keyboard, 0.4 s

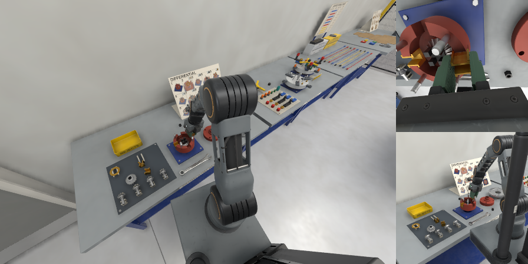R -36 597 484, -18 98 2, 81 14 56, 25. Base. Camera 1564, 0 77 63, 100 0 0

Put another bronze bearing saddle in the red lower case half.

> a1 f1 s3 x25
